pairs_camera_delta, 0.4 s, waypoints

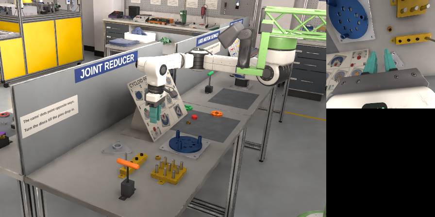R -35 44 1420, -4 93 37, -40 32 -86, 24. Base. Camera 1570, 4 -93 -36

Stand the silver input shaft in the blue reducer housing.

position x=-77 y=+51 z=-120 rotation rx=-0.5 ry=+2.0 rz=+0.9 | base forward=+0 left=+0 turn_left=+0.0
